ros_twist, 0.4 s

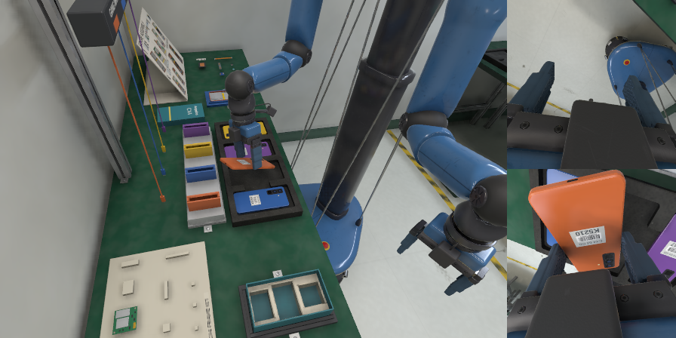R 424 -43 122, 5 28 -96, 0 -96 -28, 76. L 345 460 182, 0 0 -100, 0 -100 0, 94. Base. Camera 778 426 713, -42 -53 -73, -80 60 3

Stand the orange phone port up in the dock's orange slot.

right_twist: {linear: {x: 0.104, y: 0.021, z: 0.100}, angular: {x: 0.27, y: -0.73, z: 0.58}}
right_gripper: {position: 0.060}
left_twist: {linear: {x: 0.000, y: 0.000, z: 0.000}, angular: {x: 0.00, y: 0.00, z: 0.00}}
left_gripper: {position: 0.094}
cmd_vel: {linear: {x: 0.000, y: 0.000}, angular: {z: 0.000}}
